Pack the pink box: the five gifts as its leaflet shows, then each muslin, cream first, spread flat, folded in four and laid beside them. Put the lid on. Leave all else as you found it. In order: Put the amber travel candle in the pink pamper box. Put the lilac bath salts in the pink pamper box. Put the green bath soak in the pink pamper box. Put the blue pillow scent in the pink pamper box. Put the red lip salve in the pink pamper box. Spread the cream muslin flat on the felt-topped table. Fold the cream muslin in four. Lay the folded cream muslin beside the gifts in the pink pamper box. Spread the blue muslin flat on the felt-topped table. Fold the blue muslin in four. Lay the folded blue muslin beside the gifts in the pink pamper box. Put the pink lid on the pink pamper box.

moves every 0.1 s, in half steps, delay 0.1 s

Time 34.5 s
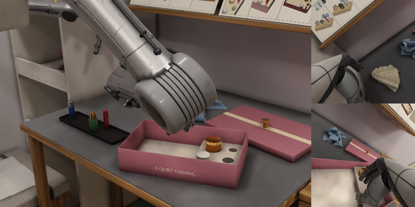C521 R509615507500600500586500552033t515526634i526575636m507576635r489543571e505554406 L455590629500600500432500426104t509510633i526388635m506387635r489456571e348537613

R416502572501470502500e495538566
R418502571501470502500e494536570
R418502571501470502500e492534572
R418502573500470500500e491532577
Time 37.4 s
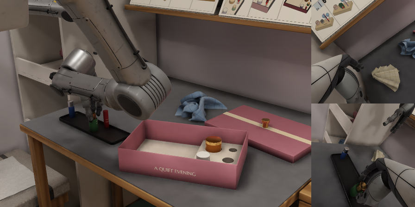C521 R444629564500600500521500598033t514526634i526575636m507576635r489543572e490574466 L455590630500600500432500426104t509510633i526388635m506387635r489456571e348537613

hold
Rt501505500i500493499m500495500
Rt501504500i500493500m500495500
Rt501504500m500495500
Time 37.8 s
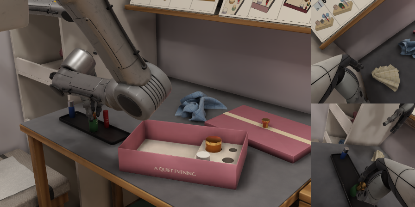C521 R445629564500600500521500598021t515532634i526568636m507571635r489543572e490574466 L455590630500600500432500426104t509510633i526388635m506387635r489456571e348537613

Rt500499500i499500500m500495500
Rm500495500
R501500496t500502499i499498499m499500500
Rt501509498i499493499m500499499r500500499
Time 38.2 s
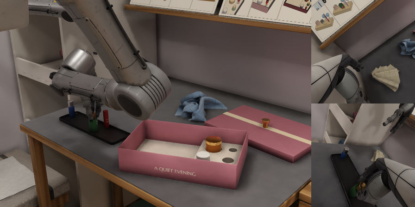C521 R445629564500600500521500598017t515531635i526566636m507565635r489543572e490574466 L455590630500600500432500426104t509510633i526388635m506387635r489456571e348537613

Rt501511498i499492499m500498499r500500497
Rt501510498i499493498m500497499
R499476498t501511497i499492497m500496498r500500497e513492511
R499434498t501512497r500500497e521484517
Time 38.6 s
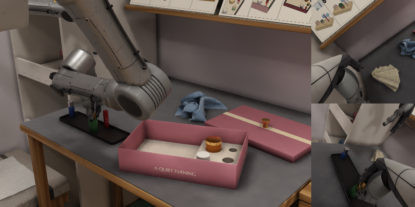C521 R445629564500600500521500598015t516533635i526564636m507565635r489543569e490574466 L455590630500600500432500426104t509510633i526388635m506387635r489456571e348537613

R505402497t501513496i499491497r500500497e528480520
R513396488t501514496i498491497r500500497e533476514
R535416474500502500500t501514496r500501497e542476493
R564452454498504501500t501514496i498490497r500501497e553474457
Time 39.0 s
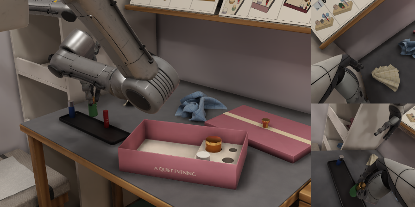C521 R446612563500600501521500598014t516534634i527564636m507564634r489544566e495571469 L455590630500600500432500426104t509510633i526388635m506387635r489456571e348537613

R587482440498504501500t501514496r500501497e560472428
R596496433500504500500t501514496r500501497e558466414
R596498433500506500500t501514496e553462411
R594498434t501514496r500501499e549456413
